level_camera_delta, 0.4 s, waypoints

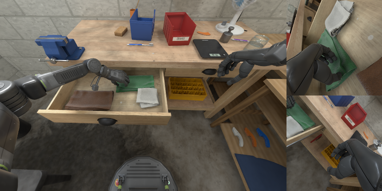R 317 288 293, -1 100 0, -29 0 96, 30, tips 15 24 125, 21 69 126, 4 69 126, -13 70 122, -27 72 109. L -143 518 464, 1 94 34, -100 0 2, 37, tips 15 -21 124, 21 -73 125, 4 -73 125, -13 -73 121, -27 -75 109. Base. Head 0 46. Camera 1270, 0 81 59, 100 0 0

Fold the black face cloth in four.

R500500500500500500499t500500500i500500500m500500500r500500500l499500500 L497500500t500500500i500501500m500500500r500500500l500500500 B500500500 E499500
